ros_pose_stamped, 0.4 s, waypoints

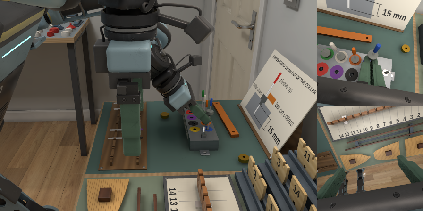R 445 -319 1085, 0 0 -100, 0 -100 0, 110. L 606 25 902, 68 2 -73, 2 -100 0, 3. Base. Camera 472 -709 1303, 2 90 -44, 100 -2 0
right_pose: {position: {x: 0.4450, y: -0.3188, z: 1.0854}, orientation: {x: -1.000, y: 0.000, z: 0.000, w: 0.000}}
right_gripper: {position: 0.1100}
left_pose: {position: {x: 0.6055, y: 0.0246, z: 0.9022}, orientation: {x: -0.931, y: -0.010, z: -0.366, w: 0.006}}
left_gripper: {position: 0.0027}
base: {forward: 0.0000, left: 0.0000, turn_left: 0.000}

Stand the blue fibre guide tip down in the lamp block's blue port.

right_pose: {position: {x: 0.4450, y: -0.3189, z: 1.0854}, orientation: {x: -1.000, y: 0.000, z: 0.000, w: 0.000}}
left_pose: {position: {x: 0.6054, y: 0.0247, z: 0.8908}, orientation: {x: -0.931, y: -0.010, z: -0.366, w: 0.006}}
left_gripper: {position: 0.0004}
base: {forward: -0.0001, left: 0.0000, turn_left: 0.000}
